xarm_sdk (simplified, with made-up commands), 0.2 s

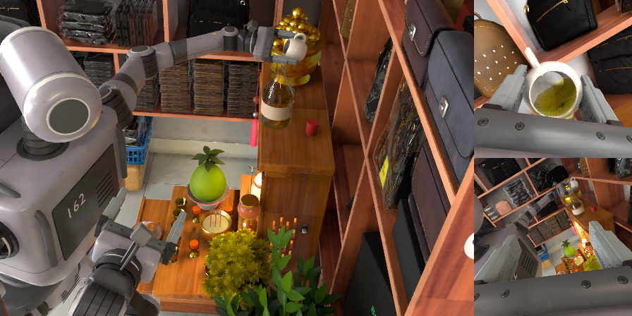R 358 -113 1265, -13 99 -7, 96 11 -26, 94. L 377 783 1110, 99 11 0, 9 -77 -63, 69. Camera 681 -650 1913, -24 72 -65, 94 35 4
right.set_servo_cartesian([358.2, -113.1, 1264.9, -104.7, -74.1, 21.9])
right.set_gripper_position(850)
left.set_servo_cartesian([377.1, 783.1, 1110.4, -90.1, -51.2, -83.4])
left.set_gripper_position(624)

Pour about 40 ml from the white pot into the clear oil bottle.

right.set_servo_cartesian([358.2, -113.2, 1264.9, -104.6, -74.1, 21.8])
left.set_servo_cartesian([377.9, 782.5, 1112.0, -87.3, -50.8, -85.6])
left.set_gripper_position(572)
